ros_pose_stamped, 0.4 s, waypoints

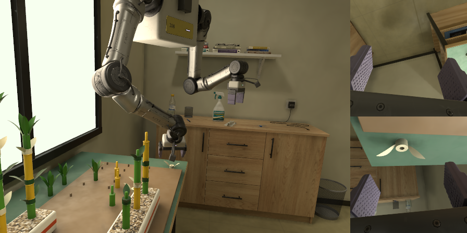R 133 -88 81, -39 37 -84, -69 -73 0, 92. L 273 264 309, 0 0 -100, 0 -100 0, 94. Base. Camera 758 -923 441, -58 79 -18, 80 60 4
right_pose: {position: {x: 0.1331, y: -0.0881, z: 0.0811}, orientation: {x: -0.891, y: 0.353, z: 0.263, w: 0.105}}
right_gripper: {position: 0.0918}
left_pose: {position: {x: 0.2732, y: 0.2636, z: 0.3090}, orientation: {x: -1.000, y: 0.000, z: 0.000, w: 0.000}}
left_gripper: {position: 0.0940}
base: {forward: 0.0000, left: 0.0000, turn_left: 0.000}

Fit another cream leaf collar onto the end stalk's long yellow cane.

right_pose: {position: {x: 0.1330, y: -0.0822, z: 0.0825}, orientation: {x: -0.943, y: 0.220, z: 0.244, w: 0.057}}
right_gripper: {position: 0.0382}
left_pose: {position: {x: 0.2733, y: 0.2635, z: 0.3088}, orientation: {x: -1.000, y: 0.000, z: 0.000, w: 0.000}}
